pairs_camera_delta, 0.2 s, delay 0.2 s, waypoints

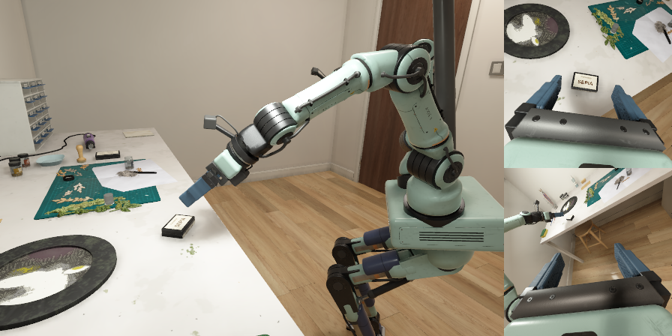R 221 -244 1135, -66 60 -45, -47 14 87, 94. L -120 46 649, -73 59 35, 20 -30 93, 94. Camera 351, 2 -95 -31

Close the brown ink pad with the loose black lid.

R: position x=+0 y=+0 z=+0 | L: position x=+2 y=-1 z=-1 rotation rx=+0.2 ry=-0.1 rz=-0.4 grip=-1
